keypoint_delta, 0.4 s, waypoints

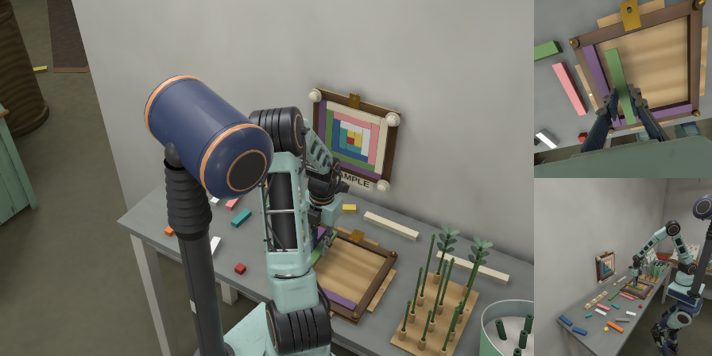R 109 1135 1036, 0 100 0, 84 0 -54, 22. Base. Camera 1205, -2 65 76, 100 3 0

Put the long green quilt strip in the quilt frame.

R500511501505500495490500505 B500500500
